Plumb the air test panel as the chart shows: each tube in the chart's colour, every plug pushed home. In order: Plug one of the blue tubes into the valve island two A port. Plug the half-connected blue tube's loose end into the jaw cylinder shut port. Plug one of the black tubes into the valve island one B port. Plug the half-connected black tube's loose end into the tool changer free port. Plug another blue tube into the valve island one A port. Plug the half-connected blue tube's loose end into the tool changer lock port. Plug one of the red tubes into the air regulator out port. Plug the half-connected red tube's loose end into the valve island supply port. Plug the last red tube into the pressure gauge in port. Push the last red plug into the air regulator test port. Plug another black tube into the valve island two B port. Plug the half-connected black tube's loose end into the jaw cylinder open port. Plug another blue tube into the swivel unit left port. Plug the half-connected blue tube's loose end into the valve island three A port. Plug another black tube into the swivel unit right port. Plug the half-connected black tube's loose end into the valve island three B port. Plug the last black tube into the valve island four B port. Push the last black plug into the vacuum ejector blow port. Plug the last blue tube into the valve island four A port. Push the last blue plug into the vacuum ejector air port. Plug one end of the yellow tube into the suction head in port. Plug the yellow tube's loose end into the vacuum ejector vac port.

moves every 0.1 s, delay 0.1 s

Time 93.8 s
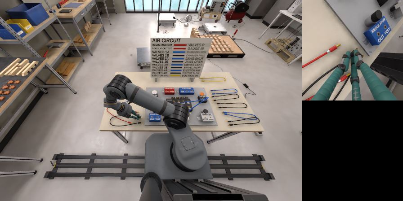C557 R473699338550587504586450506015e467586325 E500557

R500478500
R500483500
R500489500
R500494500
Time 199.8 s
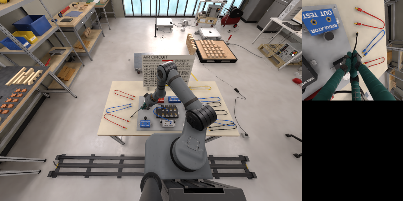C557 R478716369447585501423452457007e523595361 E500557

hold
hold
hold
hold
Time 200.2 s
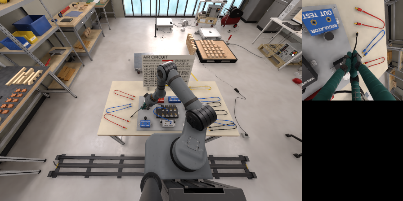C557 R478716369447585501423452457007e523595361 E500557

R499501500500501501500
R497503501500502501500
R494506502500504500500
R491509502500506500500
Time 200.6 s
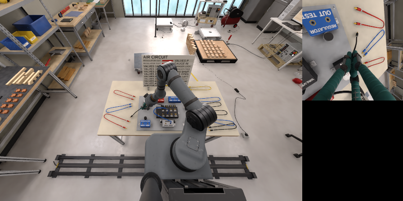C557 R477717369446584502423452459007e521596360 E500557

R488512503501508500500
R488513503501509500500
R489512503500508500500
R491510502500507500500
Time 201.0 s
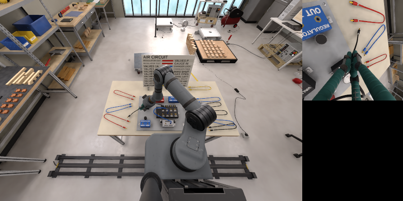C557 R473721370447584508419452467007e517600359 E500557

R493507502500505500500
R496504501500503500517
R498501501
hold
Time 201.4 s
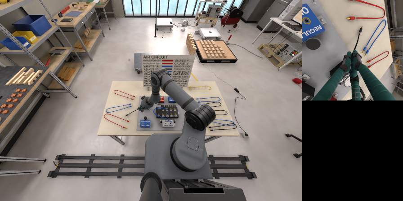C557 R470725371448584511416452474012e513604357 E500557

hold
hold
hold
hold
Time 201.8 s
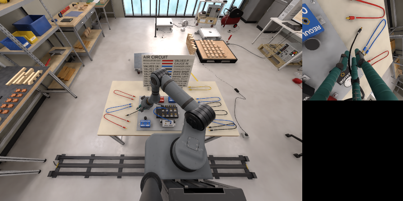C557 R470724371448584512416452474024e513604357 E500557

R501498500
R501495500
R499491499
R498487498
R495482497
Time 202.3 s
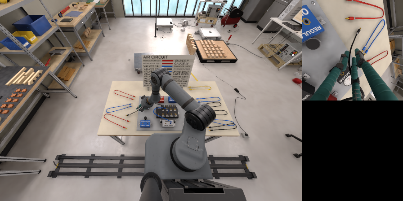C557 R470722371448584512416452474024e514601357 E500557

R492478496
R489479495
R489482495
R492487496
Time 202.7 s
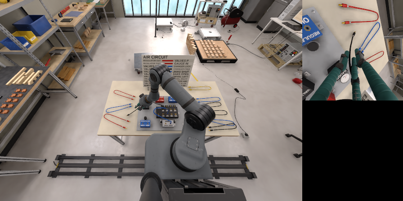C557 R467714369448584512416452474024e512593354 E500557

R495492498
R497497499
hold
hold
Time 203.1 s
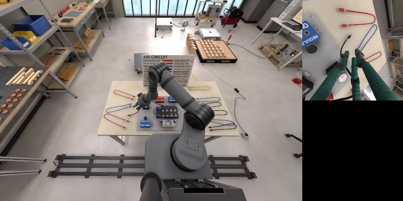C557 R464710368448584512416452474024e510589352 E500557

hold
hold
hold
hold
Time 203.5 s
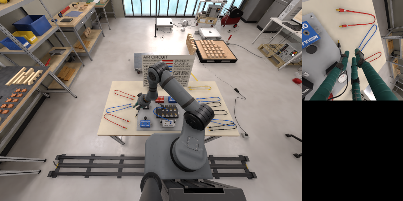C557 R464710368448584511416452474024e510589352 E500557

hold
hold
R500495500
R500489500
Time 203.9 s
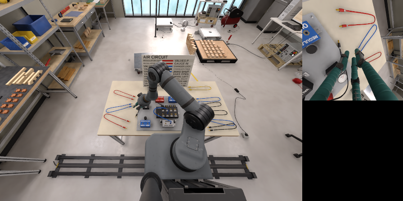C557 R464710368448584511416452474024e510589352 E500557

R500481500
R500474500
R500466500
R500461500
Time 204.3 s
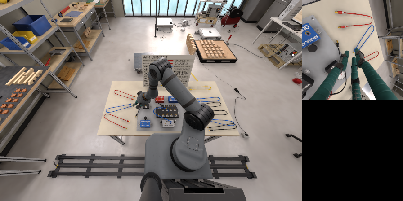C557 R464702368448584512416452474024e512582350 E500557

R500459500
R500458500
R500458500
R499458500
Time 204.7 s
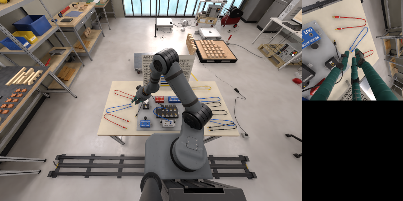C557 R464684368448584512416452474024e517566345 E500557

R499458500
R499459500
R500464500
R500471500
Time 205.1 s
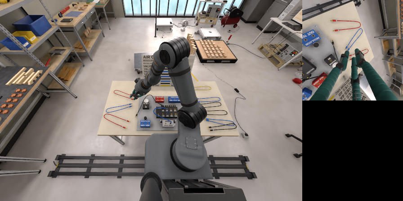C557 R464665368447584512417452473024e522552336 E500557

R499479500
R499487500
R500494500
hold
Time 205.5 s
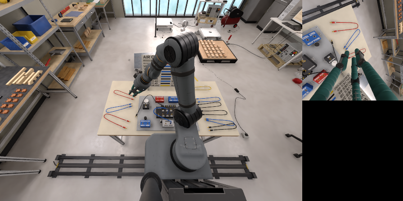C557 R464655368448584512416452474024e524546331 E500557

hold
hold
B500503500
B500511500
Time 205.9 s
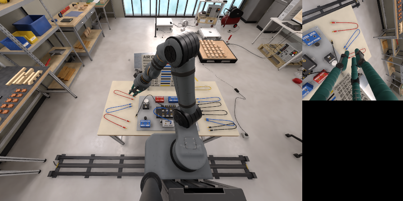C557 R464655368448584512417452474024e524546330 E500557

B500523500
B500535500
B500545501
B500553501
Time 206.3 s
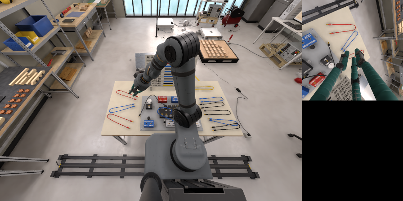C557 R464655368447584511417451474024e526546330 E500557

B501559501
B501563500
B500564500
B500564501
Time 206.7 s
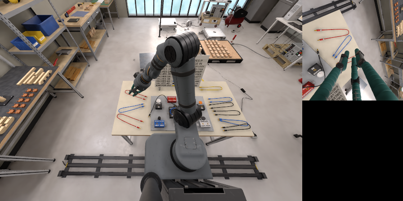C557 R464655368448584511417452474024e528546330 E500557

B501561501
B501555501
B500548500
B500539500
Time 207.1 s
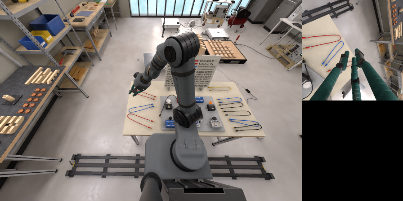C557 R465655368448585511416452474024e528546330 E500557

B501528500
B501516501
hold
hold
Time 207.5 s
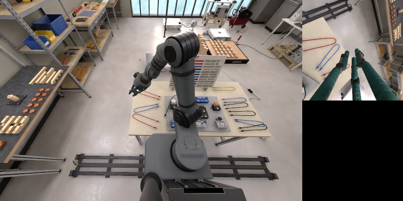C557 R465655368448585512416452474024e525546330 E500557

hold
hold
hold
hold
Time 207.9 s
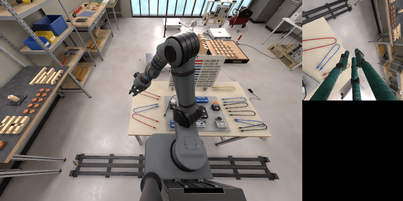C557 R464655368448584512416452474024e525546330 E500557

R500500500
hold
hold
hold
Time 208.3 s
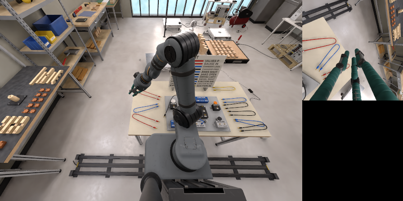C557 R464655368448584512416452474024e524546330 E500557

R500501500
R500505500e500505500
R500511500e500512500
R500518500e500518500
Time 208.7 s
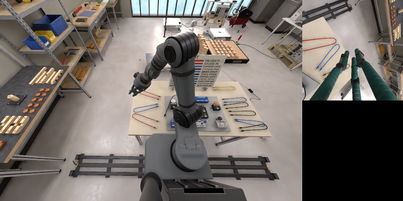C557 R464655368448584512416452474024e524546331 E500557

R500524500e499522502
R500527500e499524503
R500525500e499523502
R501521500e500521500
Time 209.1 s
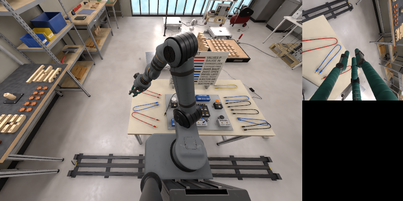C557 R464657368448584511416452474024e524546331 E500557

R500519500e501520499
R500519500e501520499
R500521500e500521500
R500521500e500521500
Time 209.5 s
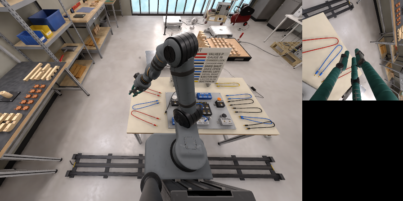C557 R464657368448584512416452474024e524546331 E500557

R500521500e500521500
R500520500e500520500
R500518500e500519499
R500513500e502517495
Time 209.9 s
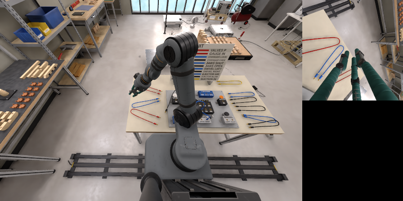C557 R464657368448584511416452474024e524546331 E500557

R500507500
hold
hold
hold
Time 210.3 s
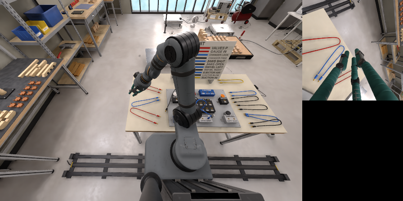C557 R464655368448584512416452474024e525546330 E500557

hold
R504500500499499500500
R510501500497497499500
R518502501494494499500
R526504502491491499500
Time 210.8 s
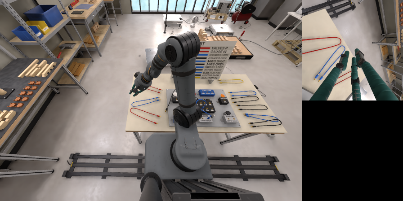C557 R466655368448585509417452473024e526546331 E500557

R533505502489489498500
R538505502487487497500
R540505502487487497500
R541506502487487497500
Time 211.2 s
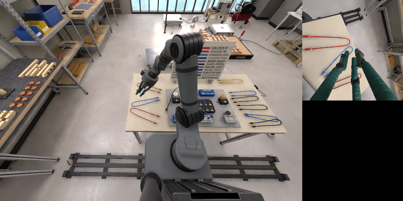C557 R482657369452586484421449466024e534552344 E500557

R539506501487486497500
R539506501487486497500
R539506502487487497500
R539506502487487497500
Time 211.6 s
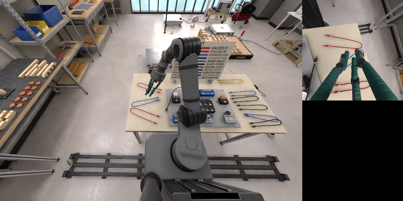C557 R500659370461582459426446461024e539563357 E500557

R538507501487486497500
R537507501487486498500
R534510501488488498500
R530515501489489498500
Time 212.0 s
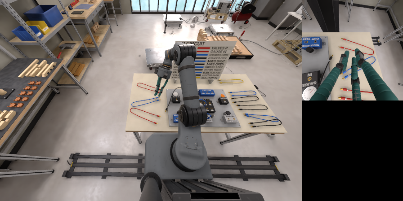C557 R514661371473575440431441458024e542575365 E500557

R523523500491491498500
R515532499494493499500
R506540499
R501545500
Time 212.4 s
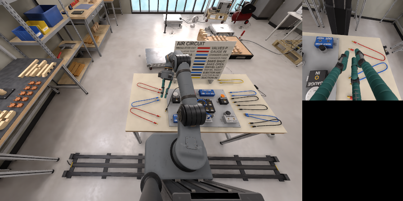C557 R525671371483567427434437458024e543593373 E500557

R500545500
R499542501
R499535501501500500500
R499527501
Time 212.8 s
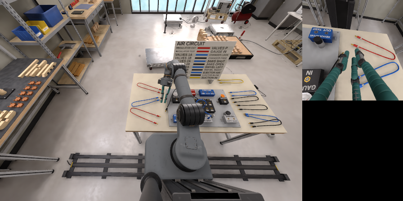C557 R526689370484566426435437458024e542610375 E500557

R500518502
R500511502
R499505501
hold
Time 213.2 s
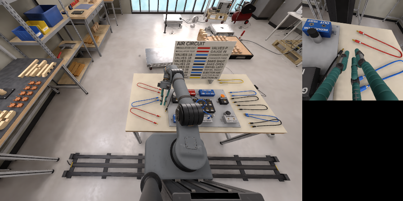C557 R526698371484566426435437458024e541619375 E500557

R500500501
hold
hold
R503500500502499502494
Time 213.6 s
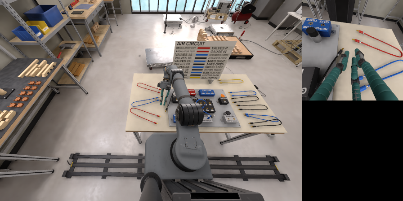C557 R526699371484566427435437457024e542618375 E500557

R507500500504498504500
R513500499507496507500
R517499499510495510500
R520499499512495512500
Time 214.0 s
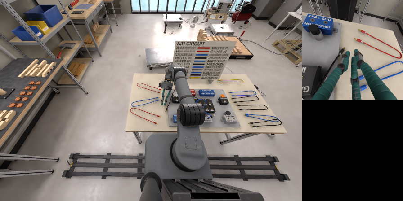C557 R529699371483569430440436451018e545612375 E500557

R521500499512494513500
R519501500511494511500
R516504500510495509500
R511508500507497507500
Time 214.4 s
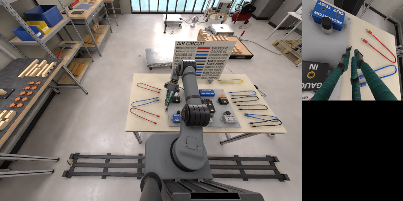C557 R537699370475577441457437436018e555599373 E500557

R507512501503499504500
R503513502
R500511502
R500507501
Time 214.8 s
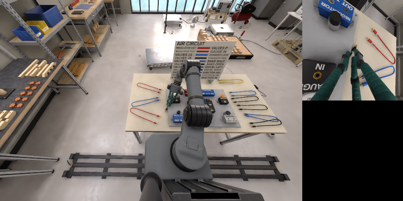C557 R541704371471578445463438431018e560602373 E500557

R501504500
hold
hold
hold
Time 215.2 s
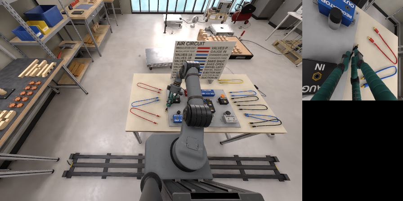C557 R541705371471578445463438431018e560602373 E500557

R499501500501500500482
hold
hold
hold
